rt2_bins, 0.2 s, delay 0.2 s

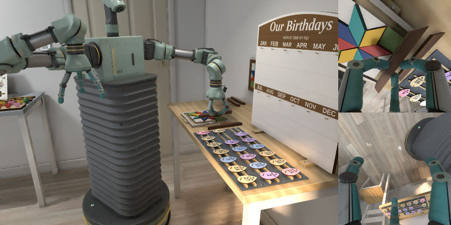R 275 -354 258, 0 0 -100, 0 100 0, 142, tips 0 -82 147, 71 41 147, -71 41 147. L 482 253 54, 0 1 -100, 88 48 0, 26, tips 0 21 132, 19 -11 133, -18 -10 132. Base. Camera 1110 -810 468, -63 71 -31, 75 66 -4

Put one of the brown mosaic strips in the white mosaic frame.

0 128 128 128 128 128 128 0 128 128 128 128 128 128 128 128 128 128 127 126 127 128 128 215 128 128 128 128 128 128 128 128 128 128 128 128
